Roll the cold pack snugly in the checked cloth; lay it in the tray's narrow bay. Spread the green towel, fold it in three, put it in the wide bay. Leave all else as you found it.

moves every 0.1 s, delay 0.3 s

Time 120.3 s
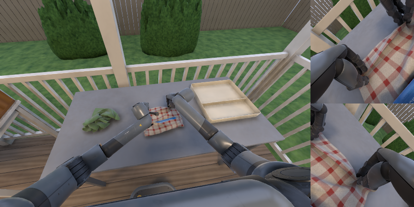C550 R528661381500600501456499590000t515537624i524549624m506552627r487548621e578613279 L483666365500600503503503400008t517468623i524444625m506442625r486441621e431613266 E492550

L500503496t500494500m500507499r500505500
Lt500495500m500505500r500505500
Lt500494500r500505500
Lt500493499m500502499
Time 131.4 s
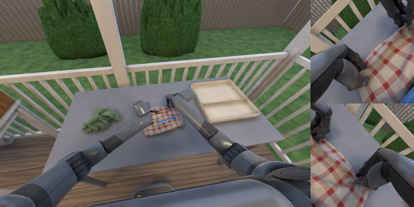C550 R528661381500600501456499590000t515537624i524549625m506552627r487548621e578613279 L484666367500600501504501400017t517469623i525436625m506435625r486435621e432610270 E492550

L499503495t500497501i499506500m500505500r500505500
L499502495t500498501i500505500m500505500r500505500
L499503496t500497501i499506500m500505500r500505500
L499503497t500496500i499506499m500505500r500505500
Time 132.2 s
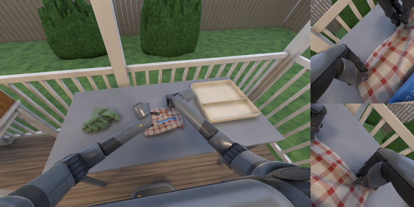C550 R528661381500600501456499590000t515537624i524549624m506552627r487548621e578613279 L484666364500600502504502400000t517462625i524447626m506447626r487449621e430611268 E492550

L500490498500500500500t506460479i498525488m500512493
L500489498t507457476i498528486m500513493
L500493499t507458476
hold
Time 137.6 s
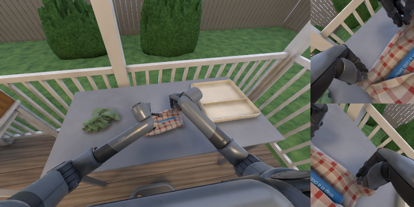C550 R532646366500600502456498590000t515537624i524549624m506552627r487548621e586614269 L488650350500600502504502400000t516460624i524448625m506448625r487452621e425613262 E492550

R510522468492500496500 L507514478492500500500
R506522479493500497500 L504515486492500500500
R503518488495500498500t508542477 L503513492494500500500t507460477
R502511493497500498500t506533485i499484492m500488493r500502500 L501508496t505469485i498520491m500509495r500497500
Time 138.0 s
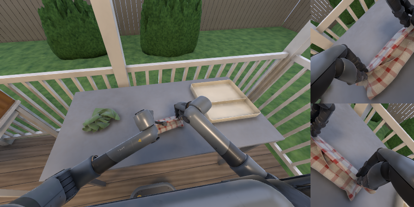C550 R538648347503600494456507590000t515537624i524549625m506552627r487548621e594614254 L492652336500600493504493400000t516460624i524448625m506448625r487452621e425615257 E492550

R501504495t504517494i500495497m500495495r500504500 L501503497t503485494i499508496m500504497r500496500
R501500496t502499500i501508500m500505498r499507499 L500500497499501500500t501504499i501494499m500494499r499489501
R501500496t502502500i500503500m500500498r500505500 L501500496t501501500i500499499m500499500r500496500
R502500495t503495500i501507499m500505498r499508500 L501500494500500500500t501507500i501495499m500494500r499493500
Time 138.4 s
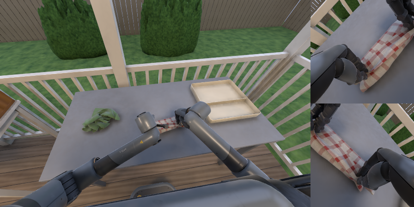C551 R540654341506599488457513589000t515538624i524550625m506553627r487549621e595614250 L494656332501599486504486401000t515460624i524447626m506448625r487451621e427617255 E492550

R502501494t502497500i500504499m500503499r500504501 L503500491t501505500m500497500r500497499
R503500492t501492500i501509499m500508500r499508500 L504500485t500509500i501492500m500492500r499492500
R503500490t500491500i501509501m500508501r499509500 L506500480t500508500i501492500m500492500r499492500
R504505486t499493500i501506501 L507504477
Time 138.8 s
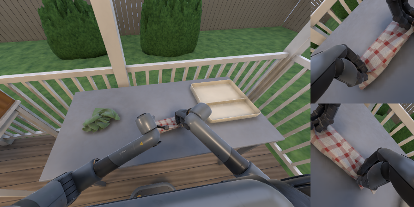C550 R540655339506599488457514589006t517536624i525558624m506558624r486558621e596613248 L494656329500599485503485401006t517464623i524442624m506442624r486442621e426617254 E492550

R505510484 L507508478
R505514482r500501500 L506513479
R506516480 L506515479
R507513477 L507512476
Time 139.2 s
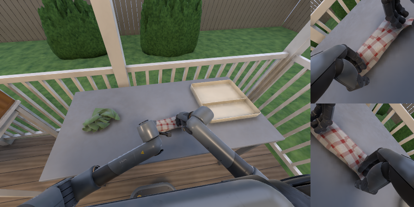C550 R542656334506599488457514589021t517528624i525566625m506565625r486566621e597613244 L497658321500599486503486401021t517472623i525435624m506434624r486434621e426618250 E492550

R507505476 L507504476e498502489
R507484485 L501484484e497500496
R505466496t500498500i500502500m500503500r500502500 L492466493t500501500i500499500m500499500r500499500e494498501
R498466506500501500500t500497500i500503500m500504500r500503500 L476464500500502500500
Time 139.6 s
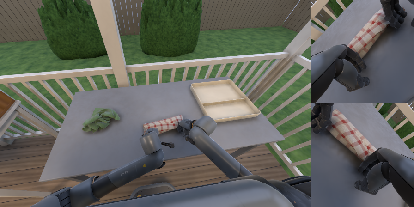C550 R545662325506599488457514589022t517527624i525566625m506566625r486567621e598611235 L500663312500599486503486401022t517472623i525434624m506434624r486434621e426620243 E492550

R490477511500501501500t500498500i500502500m500502500r500502500 L461474502501505500500t500502500i500498500m500498500r500498500
R484489512501502501500t500494500i501506500m500506500r499506500 L451485501502507500500
R481497511502503501500t500498500i500502500m500502500r500502500 L447491500502508500500t500503500i500498500m500498500r500498500
R481500510502503501500t500493500i501506500m500506500r499506500 L446494500502509500500
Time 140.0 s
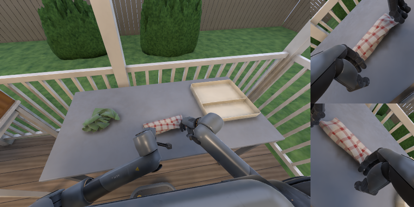C550 R545650325505599488458513590027t517525624i525568625m506569625r485569621e601609233 L493651309500599487501487401023t517473623i525433624m506433624r486433621e422619242 E492550

R482500510502502501500t500498500i500501500m500501500r500501500 L447494501502509500500t500502500i500498500m500498500r500498500e454467475
R483501511502502501500t500493500i501506500m500506500r499506500 L447495501502508500500e456462475
R482501511503503501500t500499500i500501500m500501500r500501500 L447496501502508500500t500502500i500498500m500498500r500498500e461458474
R481501511t500494500i501506500m500506500r499506500 L446496500502508500500e465453473
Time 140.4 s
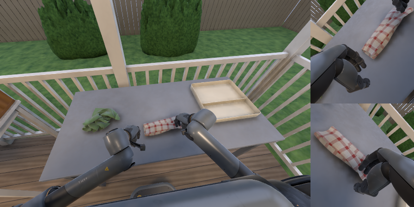C550 R538649329503599490461510591037t517520624i526574625m506574625r485574621e597612239 L471647309499599490489490401028t517476623i526431624m506431625r485431621e404611233 E492550

R482500511502502501500t500499500i500502500m500501500r500502500 L447495499502508500500t500503500i500498500m500498500r500498500e469448476
R482500511503503501500t500493500i501507500m500506500r499506500 L447496499502508500500e473444479
R482500511503503501500t500498500i500501500m500501500r500501500 L447496500502508500500t500502500i500498500m500498500r500498500e477440482
R482500510502503501500t500494500i501506500m500506500r499506500 L446496500502507499500r500498500e483437488
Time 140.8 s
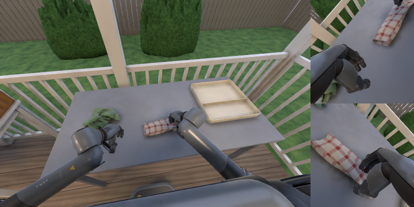C550 R530649334502600493463507593046t517515624i526578625m506578625r485578621e592616244 L448644309498600493477493403032t516477623i526429624m506429625r485429621e387592221 E492550

R482501510502503501500t500498500i500501500m500502500r500502500 L446496500502507499500t500502500i500498500m500498500r500498500e488434496
R482501510502502500500t500493500i501507500m500507500r499507500 L448496500502508499500
R484500510502502500500t500498500i500502500m500502500r500502500 L451497500501508499500i500498500m500498500r500499500
R488500508502502501500t500493500i501506500m500507500r499506500 L462497501501505499500m500499500r500499500
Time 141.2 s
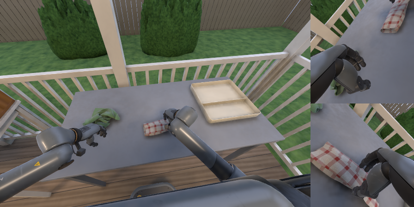C550 R522649339500600497468503595056t516511624i527583625m506583625r484583621e585619248 L425642309499600496465496406036t516479623i526427624m506427625r485426621e377567214 E492550

R492501506t500490500i501510500m500510500r499510500 L475497501501503500500
Rt500485499i501511500m500515499r499512500 L488499499
Ri501508500r499510500
Ri501506500m500506500r499506500
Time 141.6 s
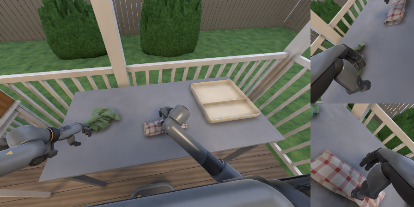C551 R516649343500600500471500596068t516505624i527589625m506589625r484589621e580620252 L406639309500600499456499410040t516481623i526425624m506425625r485425621e376540218 E492550

L500500500
R500500500
hold
R500500500501500500500
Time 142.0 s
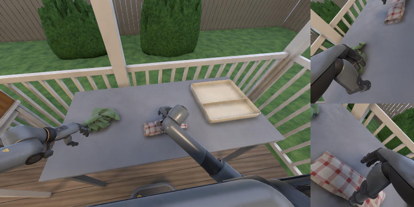C550 R515649343500600500471500596094t516492623i529602625m506602625r483602621e579621253 L404639309499600499455499410040t516481623i526425624m506425625r485425621e376536220 E492550

R499499502503500501500
R498499504506500502500
R497499507511500503500
R496499510515500504500
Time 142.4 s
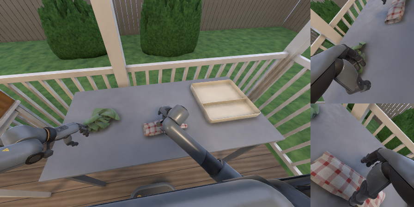C550 R515649343500600501471499596094t516491623i529602625m506602625r482602621e579620253 L404639309499600499456499410040t516481623i526425624m506425625r485425621e376536220 E492550

R495499512517500505500
R494499512518499506500
R494502511517499506500
R495504508514500505500
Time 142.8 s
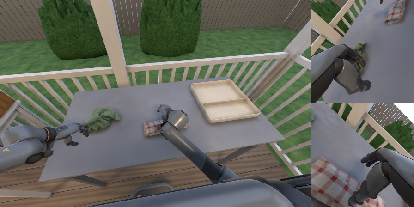C550 R513649347495598518471481594094t516491623i529602625m506602625r482602621e580621249 L404639309499600499456499410040t516481623i526425624m506425625r485425621e376536220 E492550

R497507505508500503500
R499508501503500501500
R501506500
hold
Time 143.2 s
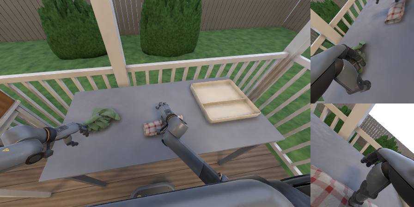C550 R510649352487591539472459587094t516491623i529602625m506602625r482602621e577622242 L404639309499600499456499410040t516481623i526425624m506425625r485425621e376536220 E492550

hold
R500502501e502499503
R499503502t501500500
hold
hold
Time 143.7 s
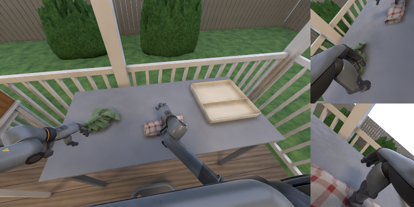C550 R510651352487591540473458586094t516492623i529602625m506602625r482602621e576622240 L404639309499600499456499410040t516481623i526425624m506425625r485425621e376536220 E492550

R502502497
R503502492
R504502489t501501500
R504502488
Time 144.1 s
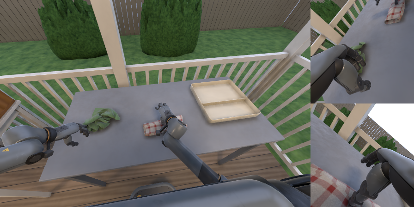C550 R510652353487591540472458587095t517491623i529602625m506602625r482602621e577622241 L404639309499600499456499410040t516481623i526425624m506425625r485425621e376536220 E492550

R504502488t500497499
R504503488
R504505488t500497499
R503506489t500498499
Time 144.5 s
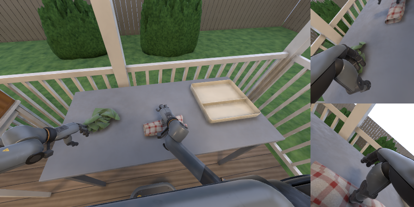C550 R512652349487591540473458586089t518496624i529602625m506602625r482602621e577621237 L404639309499600499456499410040t516481623i526425624m506425625r485425621e376536220 E492550

R503509491t500498500
R503512493t500498500
R503515494
R502517496
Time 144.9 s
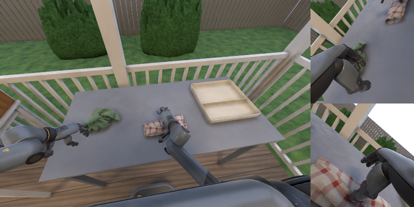C550 R513652345487591540473458586087t518498624i529602625m506602625r482602621e578621232 L404639309499600499456499410040t516481623i526425624m506425625r485425621e376536220 E492550

R502519497
R502512497t500498500
R504505490t500496500
R505501486501500500500t499495500
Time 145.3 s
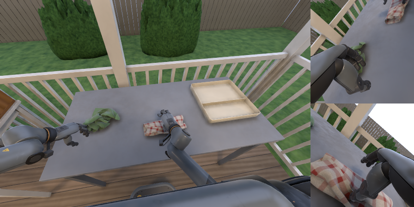C550 R514656342487591539472459587088t517497624i529602625m506602625r482602621e578620230 L404639310499600499456499410040t516481623i526425624m506425625r485425621e376537221 E492550

R506501484t499494499
R505502485t499494498
R505502485t500494498
R505500485
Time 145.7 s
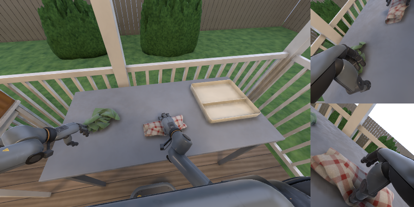C550 R515659338487591540472458586090t517496624i529602625m506602625r482602621e577619224 L404639309499600499456499410040t516481623i526425624m506425625r485425621e376536220 E492550

R505490487e510493490
R503480493499500500500
R501476503494500498500t500502501
R498478511488500496500
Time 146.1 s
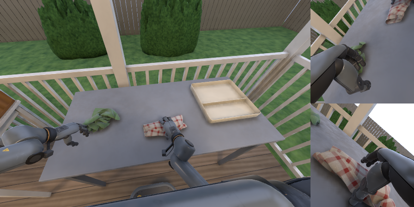C550 R517660332487591540472458586095t517490623i529602625m506602625r482602621e577617217 L404639309499600499456499410040t516481623i526425624m506425625r485425621e376536220 E492550

R496485516484500495500
R495493518483499495500
R496496518483499495500
R497497516483500494500
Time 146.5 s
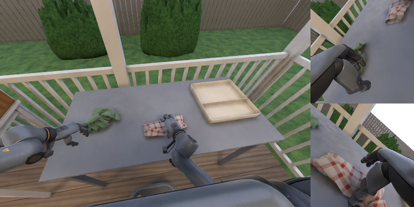C550 R517650333490595530471469591094t517491623i529602625m506602625r482602621e586617230 L404639309499600499456499410040t516481623i526425624m506425625r485425621e376536220 E492550

R497498512487500496500
R498499508492500497500
R499499504496500499500
hold
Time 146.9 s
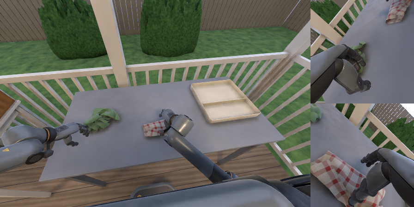C550 R516649338497600508470492595094t517491623i529602625m506602625r482602621e584619245 L404639309499600499456499410040t516481623i526425624m506425625r485425621e376536220 E492550

R501500500500500500500
hold
hold
R500500500
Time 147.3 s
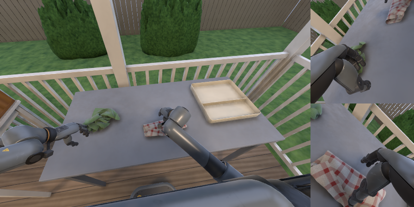C550 R516648340499600500469500595094t517491623i529602625m506602625r482602621e582620251 L404639309499600499456499410040t516481623i526425624m506425625r485425621e376536220 E492550

R497499501501500500500
R492499503504500501500
R484499507509500503500
R475499510514500504500
R469499512516500505500
